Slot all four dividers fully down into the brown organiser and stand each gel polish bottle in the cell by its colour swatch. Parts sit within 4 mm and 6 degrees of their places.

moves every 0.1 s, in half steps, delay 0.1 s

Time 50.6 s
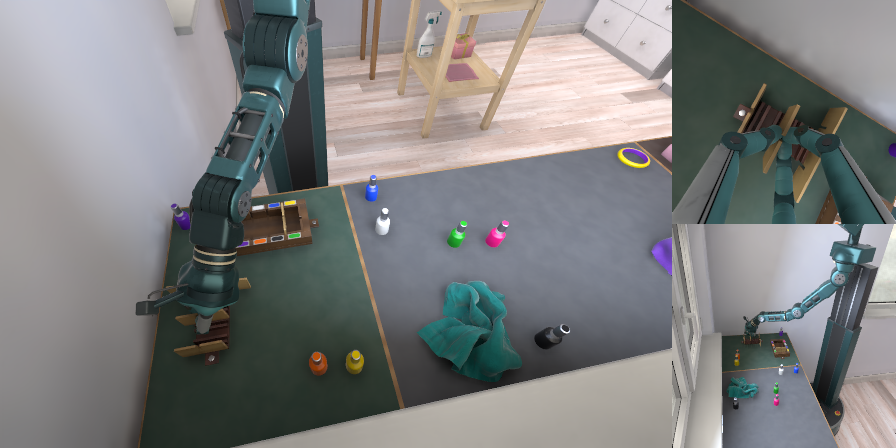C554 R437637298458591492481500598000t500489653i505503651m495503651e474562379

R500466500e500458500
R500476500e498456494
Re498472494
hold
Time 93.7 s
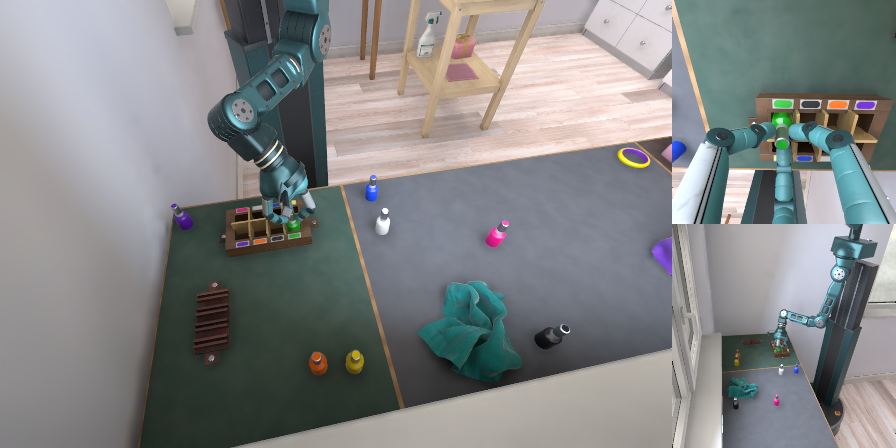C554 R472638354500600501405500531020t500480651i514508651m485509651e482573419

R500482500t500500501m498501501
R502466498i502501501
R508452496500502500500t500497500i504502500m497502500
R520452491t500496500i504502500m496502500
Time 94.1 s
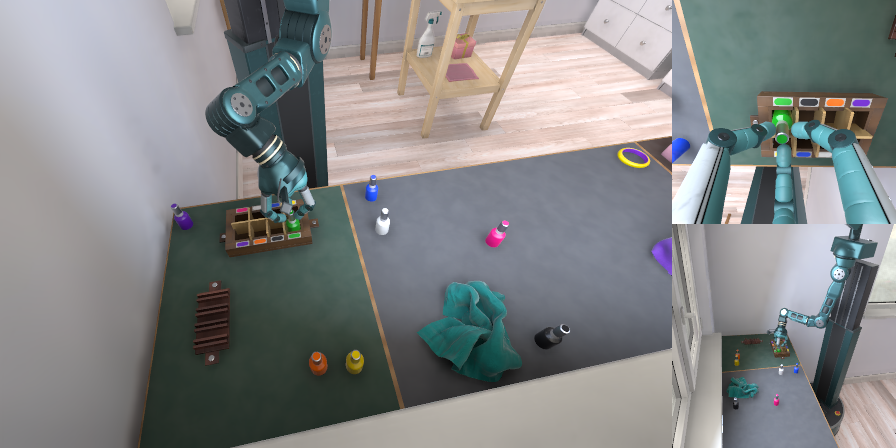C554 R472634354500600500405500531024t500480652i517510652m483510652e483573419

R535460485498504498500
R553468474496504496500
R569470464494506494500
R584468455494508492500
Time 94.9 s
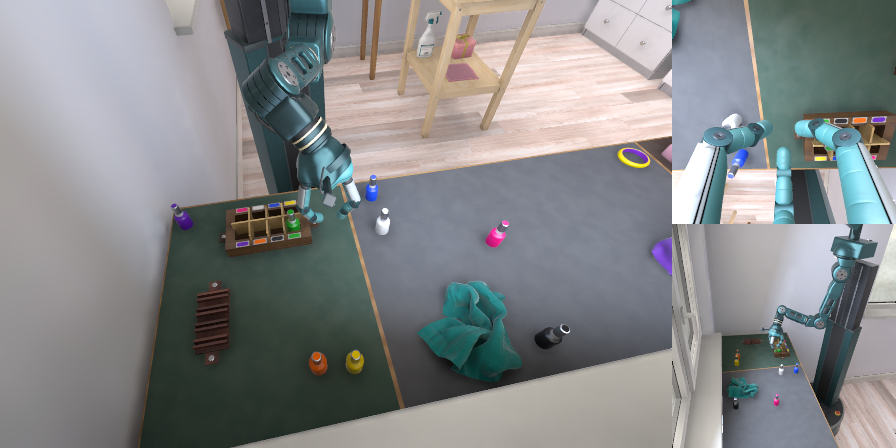C554 R497619341505600495408507539032t500476652i521512652m479512652e486573416

R598464452492508490500
R596466451492510490500
R596466451492510492500
R596464451492508492500
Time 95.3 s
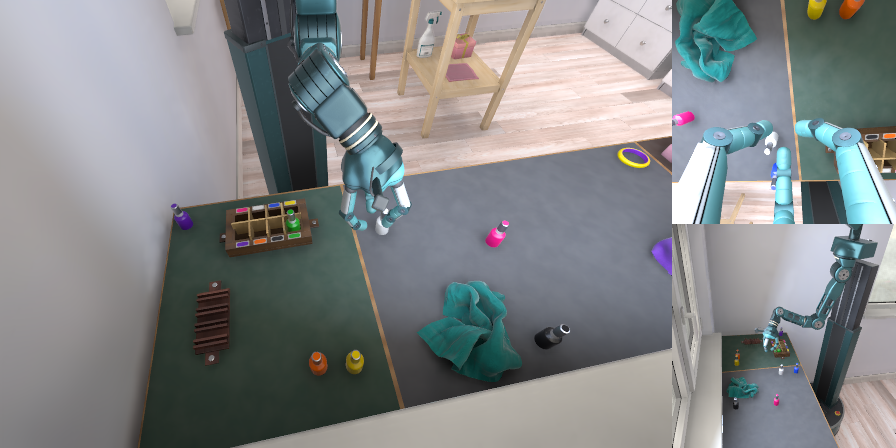C554 R517612331511599489411514544032t500476652i521512652m479512652e490571409

R598462452492508492500
R596464451494510492500
R596464451492510492500
R596464451492508492500
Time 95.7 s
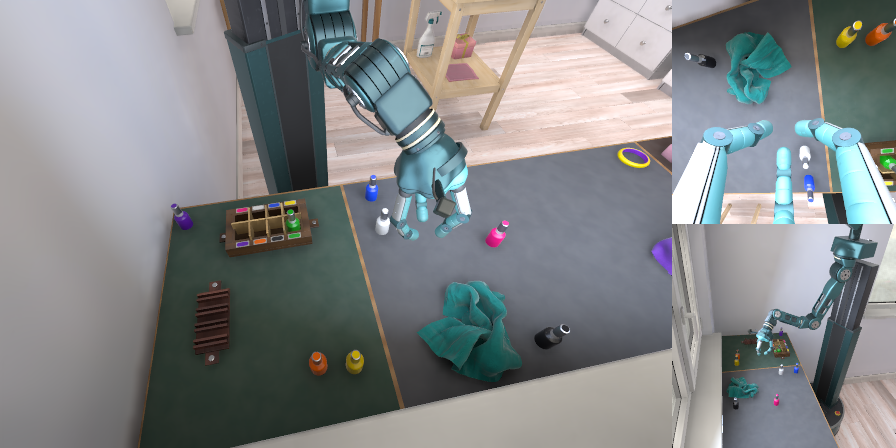C554 R537604321515598484415521549032t500476652i521512652m479512652e496568400

R596464453492508492500
R598464452492510492500
R598464452492510492500
R596464453492510492500
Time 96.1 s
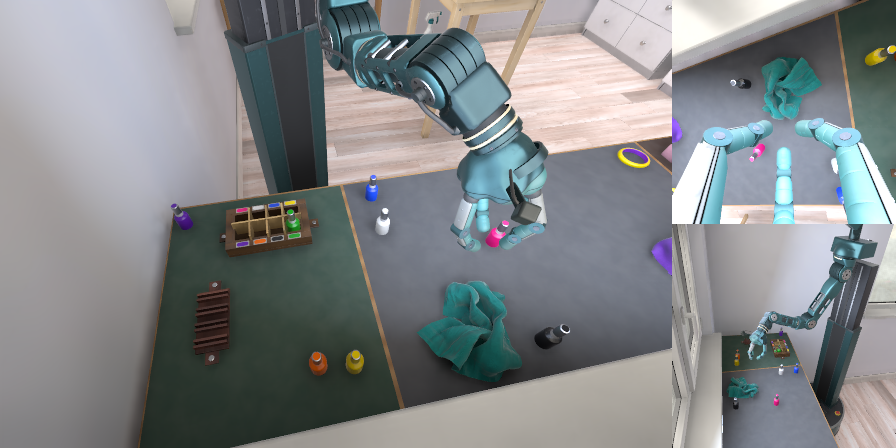C554 R557597311519596479420528553032t500476652i521512652m479512652e506562391

R596464453492508492500
R596464453492508492500
R594464453492508492500
R588466455492508492500
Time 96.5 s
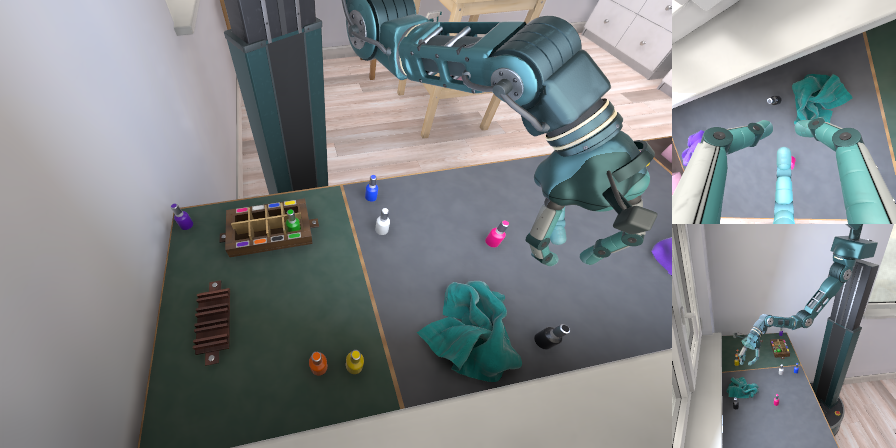C554 R577590301522594473425534557032t500476652i521512652m479512652e517553382

R577470461494508492500
R561476470496506494500
R543484480496504496500
R522490487
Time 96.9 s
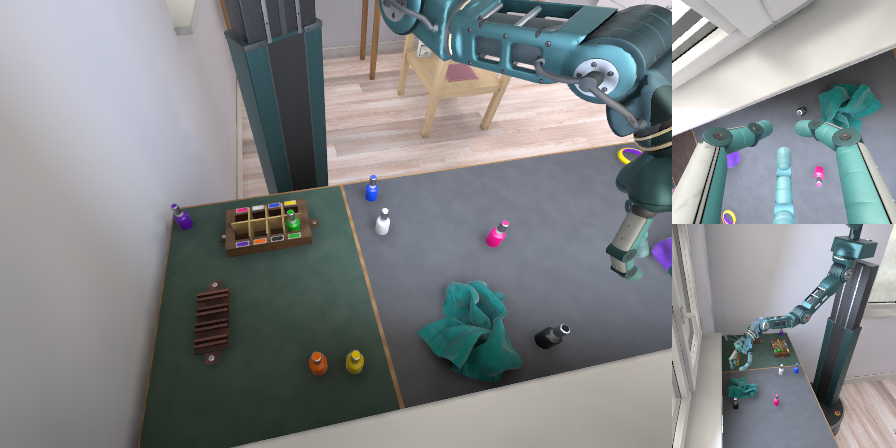C554 R593583293525591468430540559032t500476652i521512652m479512652e528540375

R510496492498502498500
hold
R500500500
hold
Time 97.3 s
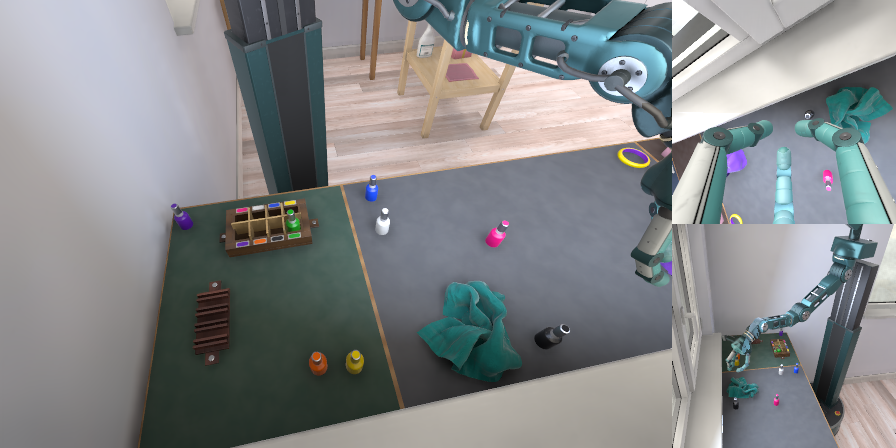C554 R597582291526591467431542560032t500476652i521512652m479512652e530536373

hold
R500502500
R500510500e500510500
R500522500e500522500
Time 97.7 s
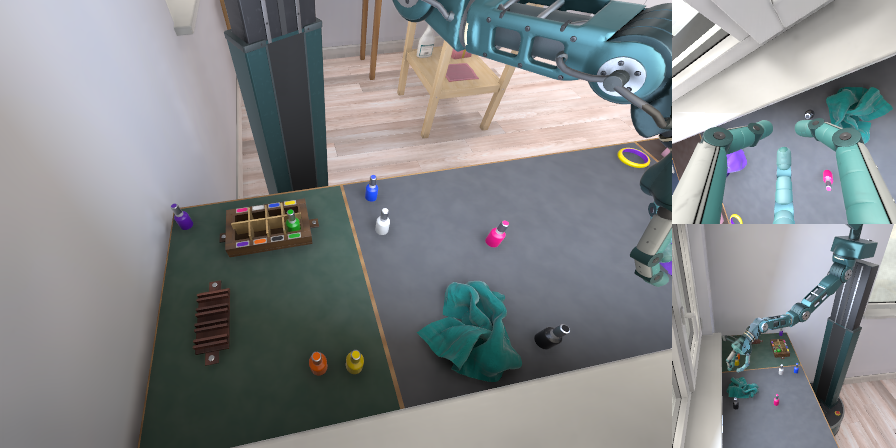C554 R597582291526591467431542560032t500476652i521512652m479512652e530536374

R500536500e500536500
R500544500e500542500
R500554500e500544500
R500552500e500542500
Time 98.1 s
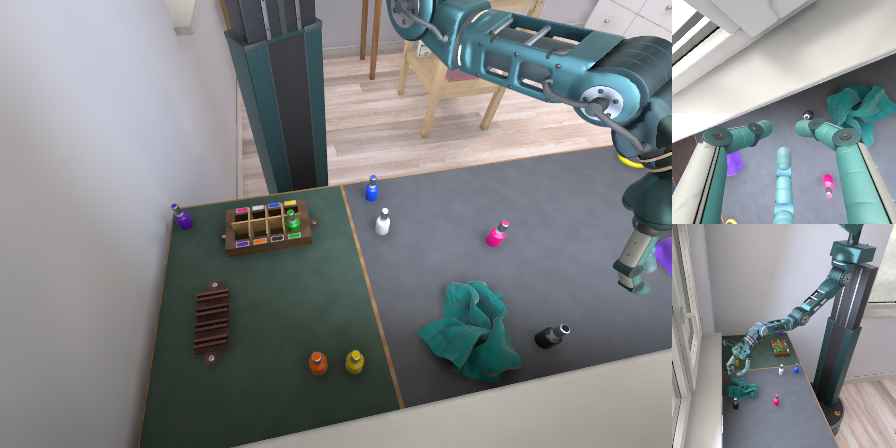C554 R597590291526591467431542560032t500476652i521512652m479512652e530543374

R500546500e502542500
R500540500e500542500
R500540500e500542500
R500542500e500542500
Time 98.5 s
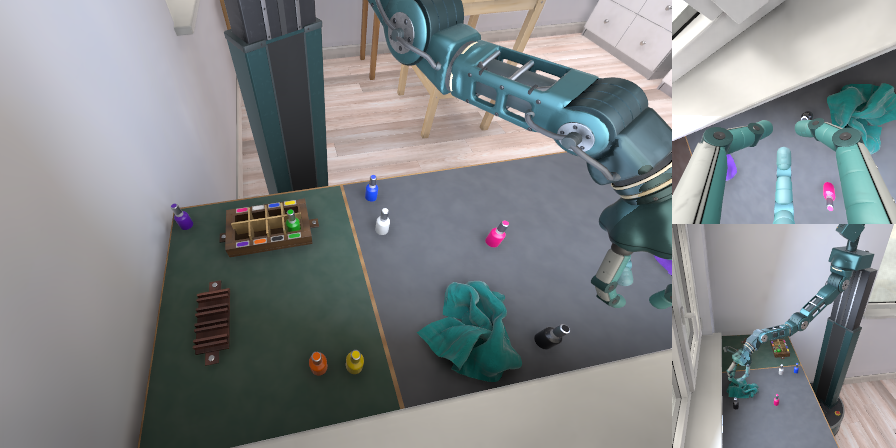C554 R597600291526591467432542560032t500476652i521512652m479512652e530551374

R500540500e500542500
R500542500e500542500
R500540500e500542500
R500542500e500542500
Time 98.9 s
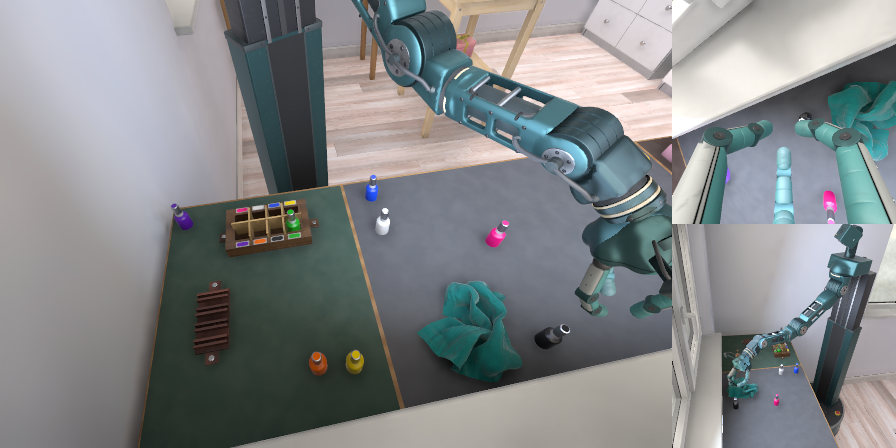C554 R597609291526591467431542560032t500476652i521512652m479512652e530560374

R500542500e500542500
R500544500e500542500
R500540500e500542500
R500540500e500542500
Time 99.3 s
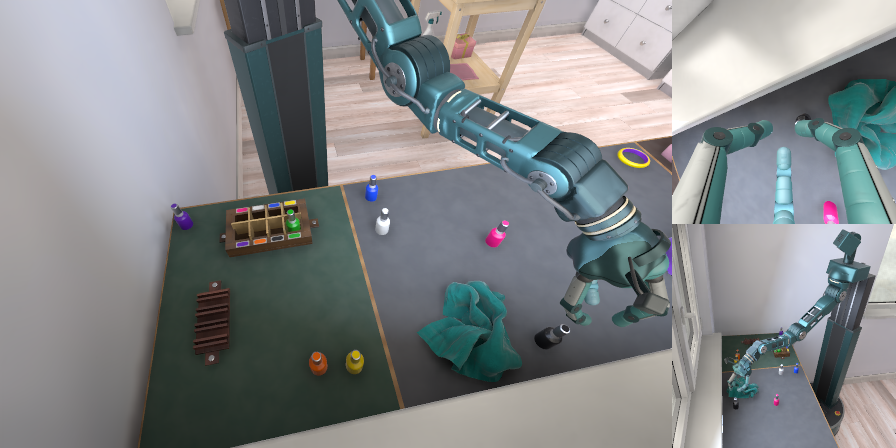C554 R597617291526591467431542560032t500476652i521512652m479512652e530568374

R500540500e500542500
R500542500e500542500
R500540500e500542500
R500534500e500542500
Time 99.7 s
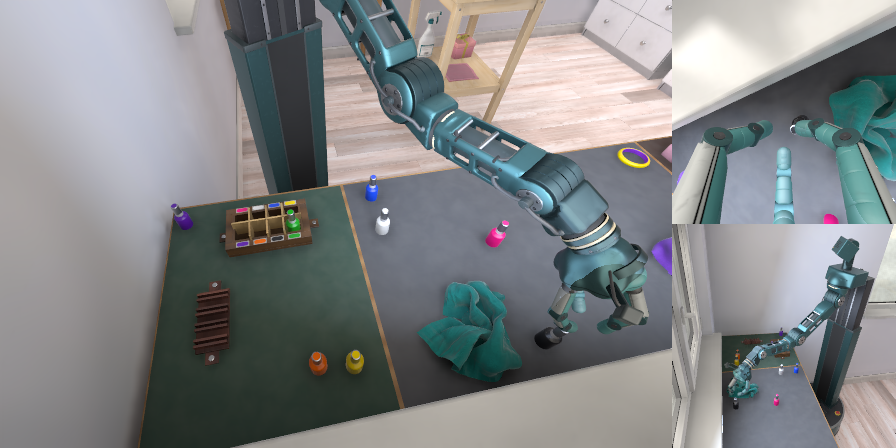C554 R597626291526591467431542560032t500476652i521512652m479512652e530577373

R500522500e500536500
R500510500
hold
hold
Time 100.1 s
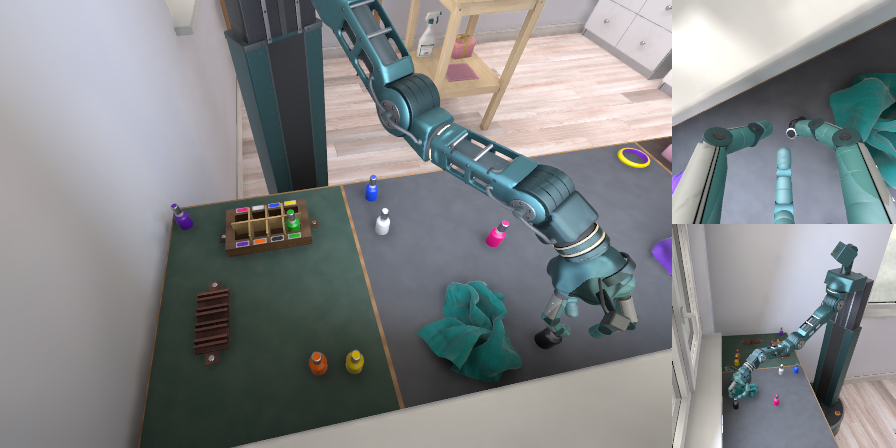C554 R597630290526591467431542560032t500476652i521512652m479512652e530584374

R498506502
R498512504
R498524504
R500534502t500502500i498499500m502499500
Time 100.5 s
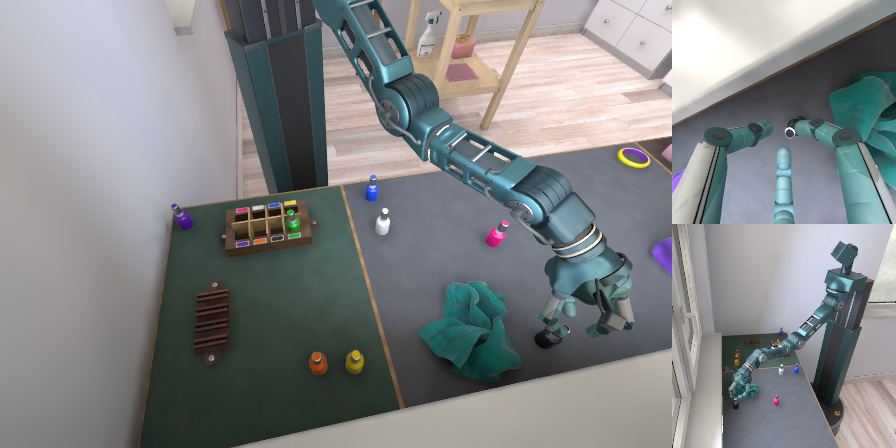C554 R596631291526591467431542560032t500476652i521512652m479512652e530584374

R500542500t500504500i496498500m504498500
R500540500t500504500
R498530500t500504500i496498500m504498500
R500518500t500504500i496498500m504498500
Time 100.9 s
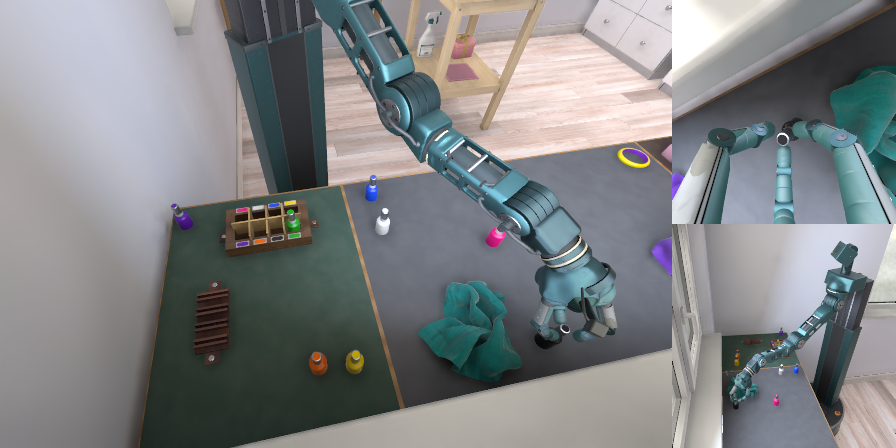C554 R596639291526591467431542560025t500480652i518510652m482510652e530583373

R500506500t500504500i496498500m504498500
Rt500504500i496498500m504498500
Rt500504500i496498500m504497500
Rt500499500i498499500m501500500
Rt500509496i488493493m513493493
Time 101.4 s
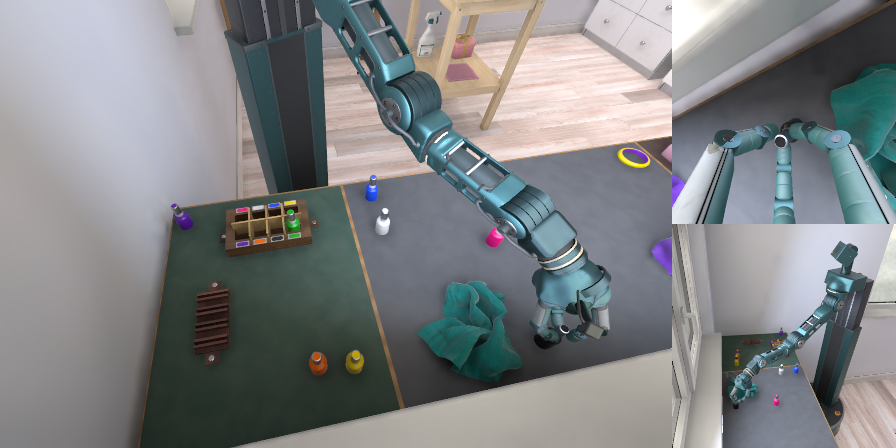C554 R596640291526591467431542560016t500484653i514508653m486508653e531583373

Rt500519489i476486483m524486483
Rt500527483i468482473m532481473
R500496500t500524485i469482475m531482475
R500486500
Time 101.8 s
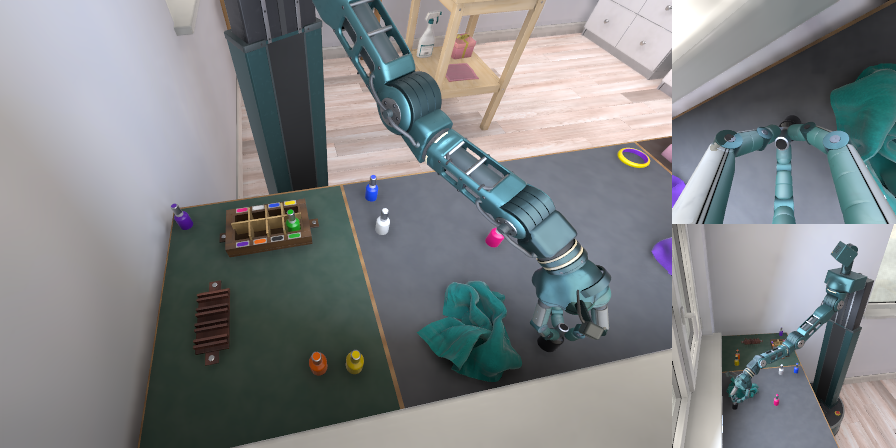C554 R596640291526591467431542560011t500487651i512507651m488507652e531583373

R500462500
R500440500
R500422500
R498416502
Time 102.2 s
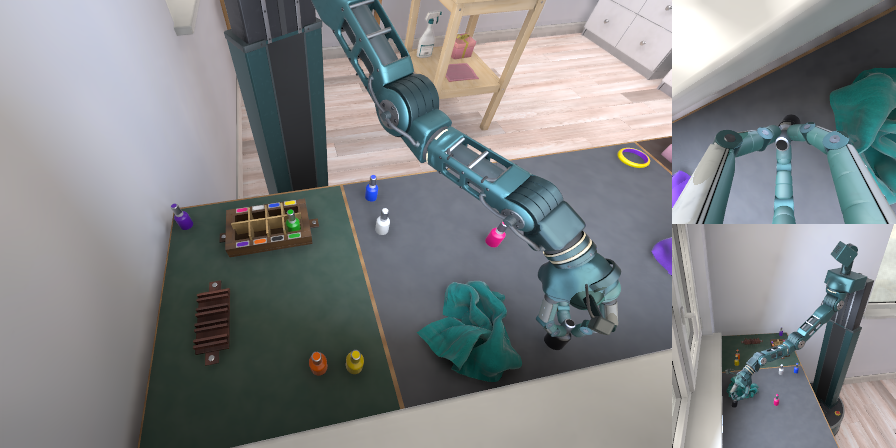C554 R596634291526591467431542560011t500487651i512507651m488507651e530585374

R490428506500502502500
R480450509
R463474517502502502500
R443490526502504500500
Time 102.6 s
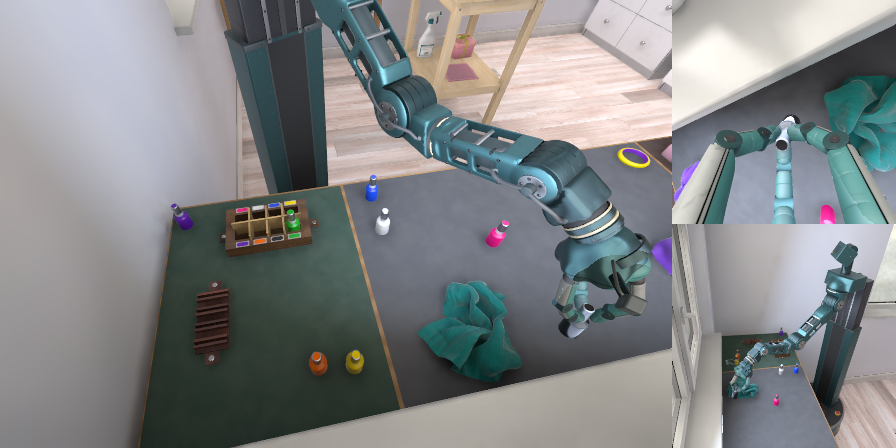C554 R594619292525591466432541560011t500487651i512507651m488507651e529586375

R423498535502506500500
R408498541504506502500
R398498546504506502500
R394498548504508502500
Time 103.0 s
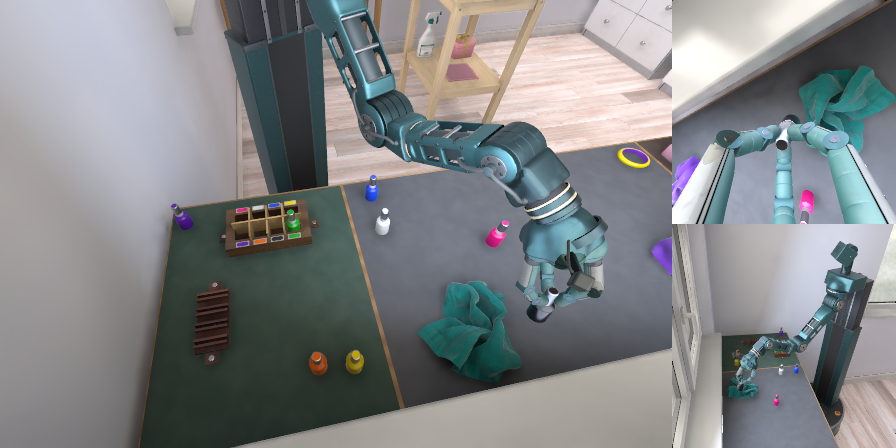C554 R580618299524591467434540563011t500487651i512507651m488507651e521597380

R394500550504508502500
R394498548504506502500
R394500548506506504500
R394498546506508504500
